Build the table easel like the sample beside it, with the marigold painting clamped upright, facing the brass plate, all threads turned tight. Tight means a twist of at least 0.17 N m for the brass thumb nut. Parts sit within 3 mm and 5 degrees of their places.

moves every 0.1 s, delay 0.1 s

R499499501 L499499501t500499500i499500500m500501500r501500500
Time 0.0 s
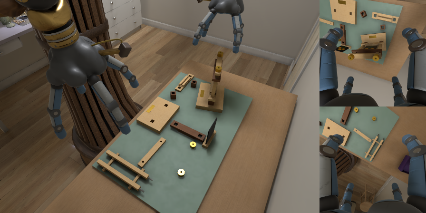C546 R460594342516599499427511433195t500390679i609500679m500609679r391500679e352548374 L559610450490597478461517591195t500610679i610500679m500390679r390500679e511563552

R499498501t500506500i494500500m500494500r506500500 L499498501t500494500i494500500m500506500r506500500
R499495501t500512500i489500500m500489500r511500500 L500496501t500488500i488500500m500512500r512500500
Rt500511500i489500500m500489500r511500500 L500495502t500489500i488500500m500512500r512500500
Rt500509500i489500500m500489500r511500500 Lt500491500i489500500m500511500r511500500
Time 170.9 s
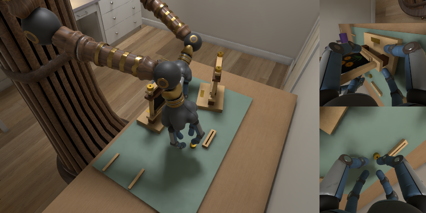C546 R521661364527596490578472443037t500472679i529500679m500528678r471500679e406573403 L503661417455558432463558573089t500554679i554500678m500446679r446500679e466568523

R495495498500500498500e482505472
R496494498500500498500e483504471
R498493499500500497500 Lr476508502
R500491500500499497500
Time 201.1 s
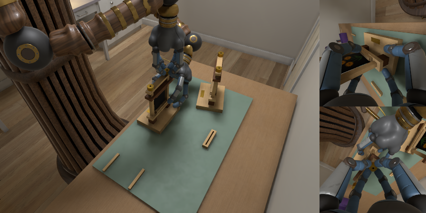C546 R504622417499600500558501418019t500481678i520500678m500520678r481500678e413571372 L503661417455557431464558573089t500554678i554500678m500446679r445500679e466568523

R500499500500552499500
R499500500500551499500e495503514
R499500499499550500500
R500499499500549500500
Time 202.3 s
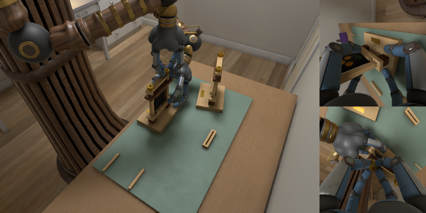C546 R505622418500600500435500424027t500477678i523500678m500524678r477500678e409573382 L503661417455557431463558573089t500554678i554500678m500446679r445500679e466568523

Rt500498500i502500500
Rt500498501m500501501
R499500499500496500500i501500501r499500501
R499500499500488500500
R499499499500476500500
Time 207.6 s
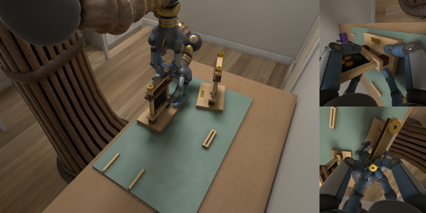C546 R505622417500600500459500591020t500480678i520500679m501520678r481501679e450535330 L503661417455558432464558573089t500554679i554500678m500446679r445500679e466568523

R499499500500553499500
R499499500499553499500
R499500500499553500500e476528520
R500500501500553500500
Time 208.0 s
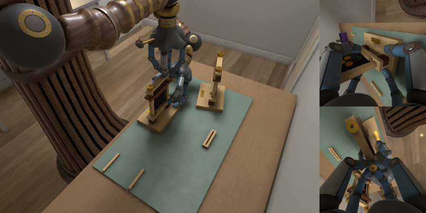C546 R505622417500600500539500592020t500480678i520500679m501519678r481500679e438549337 L503661417455558431463558573089t500554678i554500678m500446679r445500679e466568523

R500499500500553500500
R499499500499553500500 Lt500508502
R499499500499553500500i485502491m498487493r515498492e476525531
R499499501499553499500
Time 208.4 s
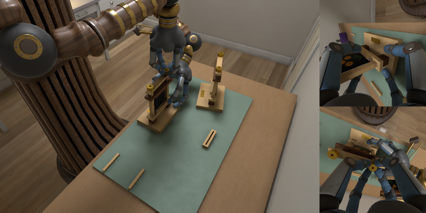C546 R505622417499600500594501534020t500480678i520500679m501519678r481500679e426561350 L503661417455557431463558573089t500554678i554500678m500446679r445500679e466568523

R499499501499552499500
R499499501499552499500e480516535 Lr481510502
R500499501500553499500
R500499501500553500500e486511532
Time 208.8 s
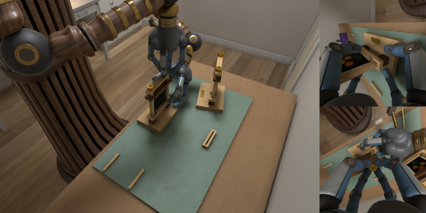C546 R505622417500600500590500456020t500480678i520500678m500520678r481500679e416569366 L503661417455557431463558573089t500554678i554500678m500446679r445500679e466568523

R499499500499553500500
R499499500499553499500e491506522
R499499500499552499500
R499499500500551499500
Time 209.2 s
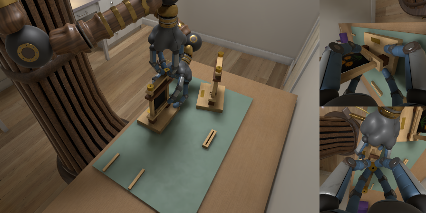C546 R505622417500600500529500404020t500480678i520500678m500520678r481500679e411572377 L503661417455557431464558573089t500554678i554500678m500446679r445500679e466568523

R499499500500550499500
R499499500499549500500
R500499500499542500500t500505498i492500497m500493497r508499496
R500499500500531499500t500499500i499500500m500499500r501500500
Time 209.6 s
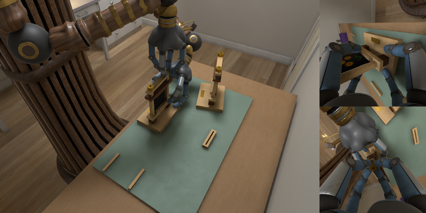C546 R504622417499600500455500411020t500480678i520500678m500520678r481500679e410573381 L503661417455557431464558573089t500554678i554500678m500446679r445500679e466568523

R499499499500519499500i501500500m500501500r499500500
Rt500498499i501500499m499501499r498500499 Lr482510502
R499500500500501500500t500498499i502501499m499502499r498500499 Lr482510503
Rt500497500i502501500m500503500r497500500
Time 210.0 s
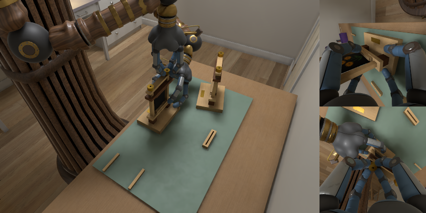C546 R505622417500600500435500424024t500478678i522500679m500521678r479500679e409573383 L503661417455557431464558573089t500554678i554500678m500446679r445500679e466568523

Ri503500500m500503500
Rr496500500
R499500499500495500500t500499500m500502500e503499495
R499500499500488500500
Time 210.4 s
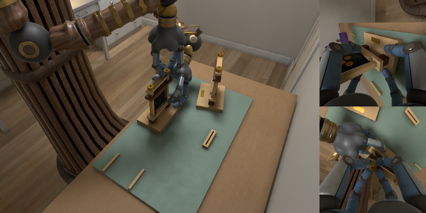C546 R505622418500600500436500423029t500476679i525500678m500524678r476500679e409573382 L504661417456557431463558572089t500554679i554500678m500446679r445500680e466568523

R500499499500476500500t500499500
R499499500500461500500 Lr482509501
R499500499500453500500e504498490
R499500499500451500500 Lt500507502
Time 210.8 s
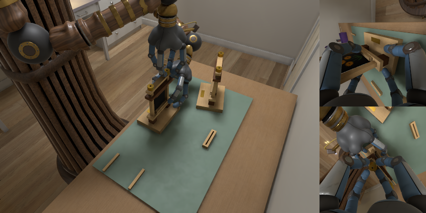C546 R505622418500600500477500403031t500475678i525500678m500525678r474500679e410572379 L504661417456557431463558572089t500554679i554500678m500446679r445500679e466568523

R499500499500451500500
R499500500501450500500e507497483
R499499499500449501500
R499499498500449500500 Lt500508502r482510501
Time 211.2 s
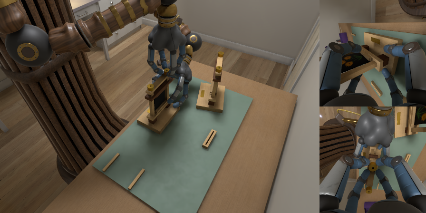C546 R505622418500600500551500414031t500475679i525500678m500525678r474500679e413571372 L503661417455557431463558573088t500554679i554500678m500446679r445500679e466568523

R499500499501449500500e513491472
R499500500500449501500
R499499499500449501500e522484464
R500499499501449500500
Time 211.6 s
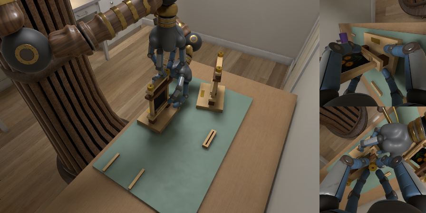C546 R505622418500600499597500476031t500475679i525500678m500525678r474500679e420566359 L503661417455557432464558573088t500554679i554500678m500446679r445500679e466568523

R500499499501449500500
R499499500501449501500e527477466
R499500500500449501500 Lt500508501
R500500499500449500500
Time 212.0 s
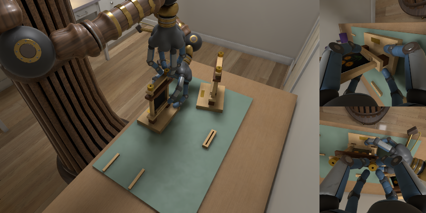C546 R505622417500600499586500552031t500475679i525500678m500525678r474500679e431556344 L503661417455558432464558573088t500554679i554500678m500446679r445500679e466568523

R500499499501449500500
R499499500501449501500e528469476
R499499500500449501500 Lt500508502
R500499499500449500500
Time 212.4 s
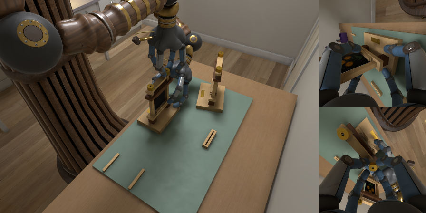C546 R505622417500600499523501597031t500475679i525500678m500525678r474500679e443543334 L503661417455558432463558573089t500554678i554500678m500446679r445500679e466568523

R500499500501449500500 Lr483510502
R499499500501449501500
R499499500500450501500
R500499500500451500500 Lr483511502
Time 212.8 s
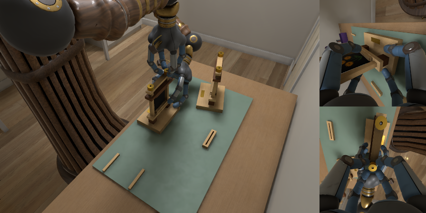C546 R504622417500600499448501585031t500475679i525500678m500525678r474500679e455530329 L503661417455557432463558573089t500554679i554500678m500446679r445500679e466568523

R499499500501456500500t500504500i496500500m500496500r505500500
R499499499501468501500e516478497
R499499499500482501500t500504500i496500500r505500500
R499500500500493500500t500504500i495500500m500496500r505500500
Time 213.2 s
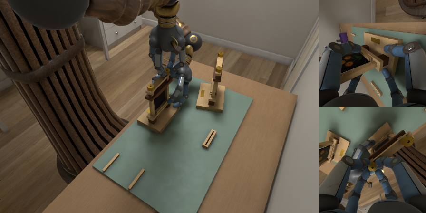C546 R505622417500600500410500543025t500478679i522500679m500522679r478500679e462520328 L503661417455557432463558573089t500554679i554500678m500446679r445500679e466568523

Rt500504500m500496500r505500500
Rt500499500i500499500m500499500r500500499
R500500499500500500500t500507496i489500494m500489494r512500493
Rt500516490i476500485m500477485r525500484
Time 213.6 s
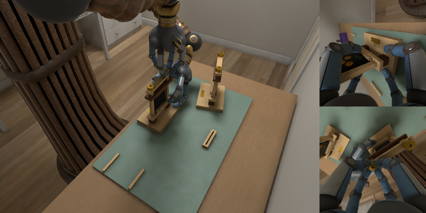C546 R505621417500600500408500540022t500479679i521500679m500521679r479500679e462520328 L503661417455557432463558573089t500554679i554500678m500446679r445500679e466568523

Rt500523485i467501477m500468478r534500477
Rt500522486i468500478
R499499500m500470480 Lt500509501
hold
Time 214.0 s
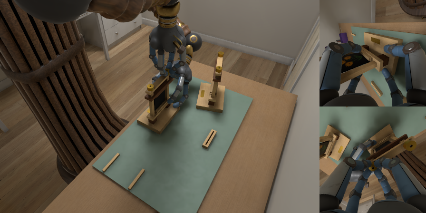C546 R505622417500600500408500539018t500482677i519500678m500519677r482500678e462520328 L503661417455557432463558573089t500554679i554500678m500446679r445500679e466568523

R499499500500506500500r532500479
R499499500500515500500 Lt500508502
R499499500500528500500
R499499500500540500500
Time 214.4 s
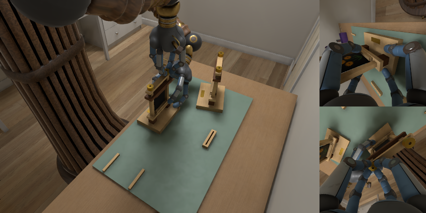C546 R505622417500600500416500554018t500482677i519500678m500519677r482500678e459524328 L504661417455557431463558573089t500554678i554500678m500446679r445500679e466568523

R499500500500547500500
R499500500500549500500
R499499500499549500500
R499500500499549500500
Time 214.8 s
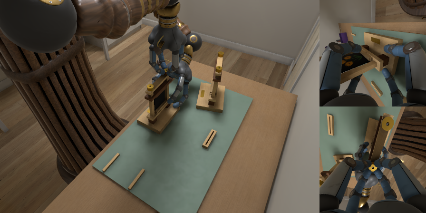C546 R505622417499600501472499596018t500482677i519500678m500519677r482500678e448538331 L504661417455557432463558573089t500554678i554500678m500446679r445500679e466568523

R500500500499550499500e477528514
R499499500500550499500
R499499500500549500500
R499500501500549500500
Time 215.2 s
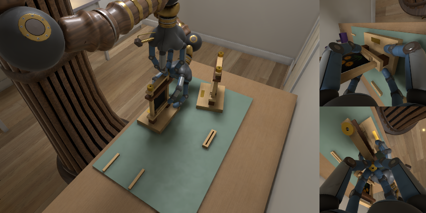C546 R505622417500600501546499589018t500482677i519500678m500519677r482500678e436551339 L504661417455557432463558573089t500554678i554500678m500446679r445500679e466568523

R499500501499549500500
R499499501499549500500e478523528
R500500500499550500500
R500500500499550499500
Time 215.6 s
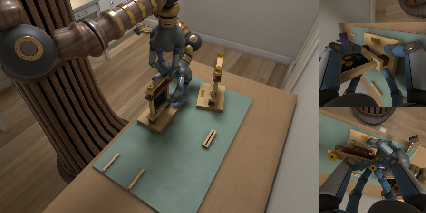C546 R505622417499600500595500532018t500482677i519500678m500519677r482500678e425562351 L504661417455557432463558573089t500554678i554500678m500446679r445500679e466568523

R499499501499549499500e479518533
R499499501500549500500 Lt500507502
R500500500500549500500e484512531
R499500500499549499500 Lr483510503
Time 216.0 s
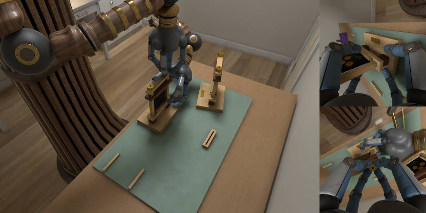C546 R505622417499600501591501458018t500482677i519500678m500519677r482500678e416569366 L503661417455557432464558573089t500554679i554500678m500446679r445500679e466568523

R499500500499548499500e489508525
R499500501499546500500
R500499500500539500500 Lr484510502
R500499500500531499500
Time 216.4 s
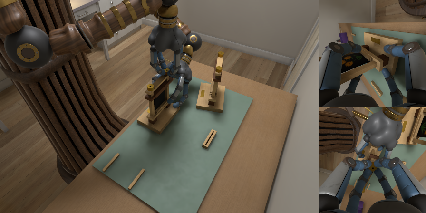C546 R505622418499600500541500409018t500482677i519499678m501519677r482501678e412572376 L504661417455557431463558573089t500554679i554500678m500446679r445500680e466568523

R499499500499522499500i468502478m498470479r531498478
R499499500499513500500
R499499500500506500500m496470480r531496479
Lr484510501
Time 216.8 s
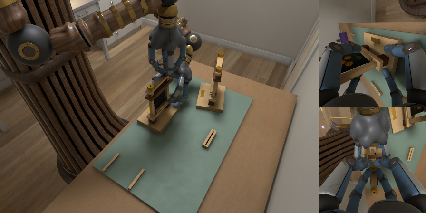C546 R505622418500600500513500401018t500482677i519498678m502519677r482502678e411572378 L504661417455557431463558573089t500554679i554500678m500446679r445500680e466568523

hold
hold
R499499500500501500500 Lt500508501
Rt500521487i468504478m496470480r531495479
R499499499500506500500
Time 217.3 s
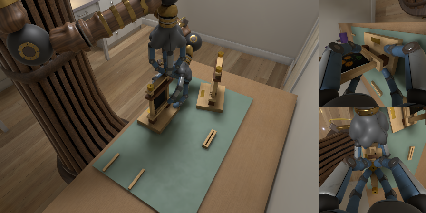C546 R505622418500600500512500401018t500481677i519499678m502519677r482501678e411572378 L504661417455557431463558573089t500554679i554500678m500446679r445500679e466568523

R499499499500513500500
R499499500500517500500
R499500500500517500500 Lr484510501
R499499499500512500500i468505478m495470480r531495479
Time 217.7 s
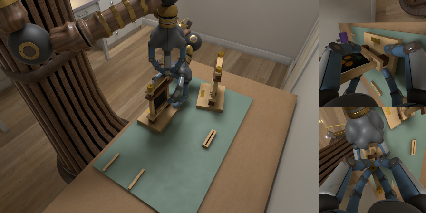C546 R505622418500600500490500400018t500481677i519499678m502519677r482501678e410572380 L504661417455557431463558573089t500554678i554500678m500446679r445500679e466568523

R499499499
Re501499496
hold
Rt501521487m494470479r531493479
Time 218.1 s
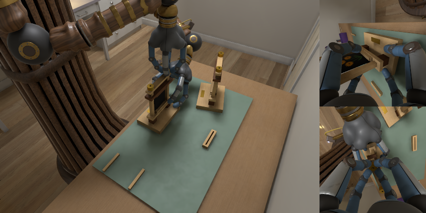C546 R505622418500600500487500401018t500481677i519499678m502519677r482501678e410572379 L504661417455557431463558573089t500554678i554500678m500446679r445500679e466568523

Rt501519489i471504481m496473482r528496482
Rt500509496i486503493m497487493r513497493
Rt500499500i500500501m500500501r500501500
Ri501500500m500501500r499500500
Rt500499499i501500499m500501499r499500499
R499500500500501500500t500499499i501500499m499502499r499499499 Lt500507502
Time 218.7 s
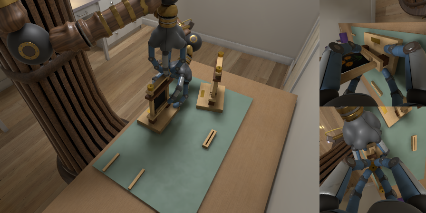C546 R505622418500600500486500401022t500479678i521498679m502521678r480502679e410572379 L503661417455557431463558573089t500554678i554500678m500446679r445500679e466568523

Rt500498499i502501499m499502499r498499499
Rt500498500
Rt500499500m500501500
Rt500499501i502500501r497500501 Lt500508502
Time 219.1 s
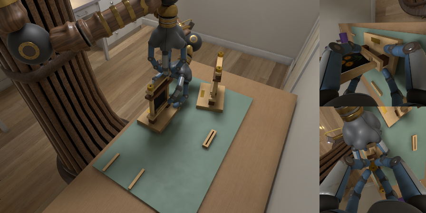C546 R505622418500600500486500401026t500477677i523499678m502523677r478501678e411572379 L503661417455557432464558573089t500554679i554500678m500446679r445500679e466568523

Rt500498501i502501501m499502501r497499501
Rr497499501
hold
Rt500499501m499502501
R499496499i501500500 L498504501
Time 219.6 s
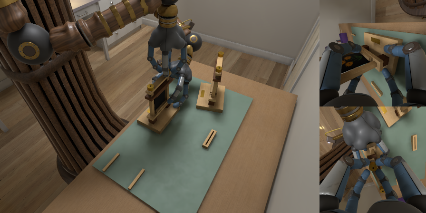C546 R505622418500600500486500401030t500475679i525500678m501525678r475500679e411572379 L503661417455557432464558573089t500554679i554500678m500446679r445500679e466568523

R499492499 L498500501
R499492499 L498499501
R499496500e500501505
Re498501509 Lt500503500r487507501
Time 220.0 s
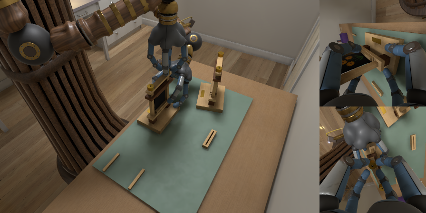C546 R505619417500600500486500401031t500475679i526500678m500526679r475500679e411572380 L503660416455557432464558573093t500558680i554500678m500446679r442503679e466568524

Lr488506501
Re498500506 Lt500502500r489505501
Lt500494499i494500499m500506499r505499499
Re498501506 Lt500488497i486500497m500514496r515498496
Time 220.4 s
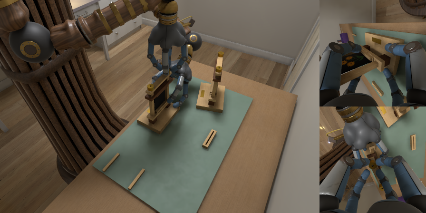C546 R505619418500600500486500401031t500475679i526500678m500526679r475500679e410573383 L503660417455557431464558573091t500557679i554500678m500446679r442502679e466568523

R498496498t500496499i504500500m500504500r495500500 L499498501t500483495i479500494m500521493r523498493
R494488495500500499500t500490499i510500500m500510500r490500500 L499487501t500502500i506500501m500494501r499499500
R487483487499500497500t500486500i514500500m500513500r486500500 L502478504r491499503
R477486478498500496500m500511500 L506474509i515500504
